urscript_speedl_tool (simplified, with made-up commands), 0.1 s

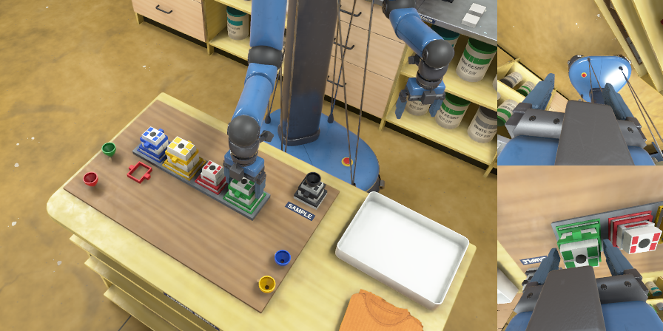R -15 1102 764, 0 100 0, -84 0 54, 85. L 498 1081 1014, 0 100 0, -100 0 -8, 94. Base. Camera 1188, 0 80 60, 100 0 0

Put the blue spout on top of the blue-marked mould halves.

right: speedl(in_tool([0.002, 0.003, -0.032, 0.00, 0.00, 0.00]), a=5)
right: rq_move(25)
left: speedl(in_tool([0.000, 0.000, 0.000, 0.00, 0.00, 0.00]), a=5)
left: rq_move(0)
set_base([0.000, 0.000, 0.00])
